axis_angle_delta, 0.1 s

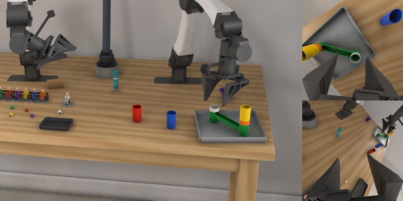R 296 -95 200, -18 79 -58, 59 56 58, 75. L 454 411 92, 17 -6 -98, -71 -70 -8, 75. Camera 1973 258 768, -91 -3 -41, -4 100 0

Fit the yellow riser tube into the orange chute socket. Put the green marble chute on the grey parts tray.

left position: 1.1 -1.3 3.3; rotation: 0.14 -0.80 -0.59 1.1
